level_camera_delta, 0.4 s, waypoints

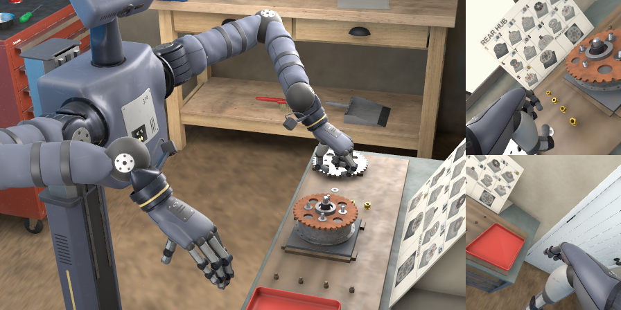R -89 720 934, 0 100 0, 91 0 -42, 96, tips 15 -12 123, 21 106 124, 4 106 125, -13 107 122, -28 104 102. L 229 891 1513, 1 100 0, -87 1 49, 18, tips 17 -24 106, 17 -70 108, 7 -43 73, -10 -40 65, -22 -39 58. Base. Camera 1826, -2 48 88, 100 4 0

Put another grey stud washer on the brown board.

R500501499500500500500 L474441397500516500501t500500500i500500500m499500500r500500501l500500500 B500500500
